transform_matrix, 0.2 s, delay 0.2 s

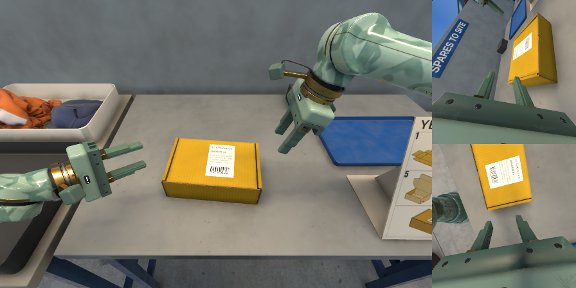R 467 -153 202, 3 26 -96, 100 -9 1, 51. L 441 177 173, 61 -77 -21, -29 3 -96, 40. Base. Head 0 46. Camera 146 -1 515, 70 0 -72, 0 -100 0
right matrix: 0.087 0.996 0.034 0.467 0.960 -0.093 0.263 -0.153 0.265 0.010 -0.964 0.202; gripper: 0.051
left matrix: -0.740 -0.293 0.605 0.441 -0.640 0.030 -0.768 0.177 0.207 -0.956 -0.210 0.173; gripper: 0.040
base: 0.000 0.000 0.000
head: -0.002 0.800

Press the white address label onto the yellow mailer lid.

right matrix: 0.087 0.996 0.029 0.467 0.962 -0.091 0.258 -0.155 0.259 0.006 -0.966 0.203
left matrix: -0.740 -0.294 0.605 0.442 -0.640 0.029 -0.768 0.178 0.208 -0.955 -0.210 0.172
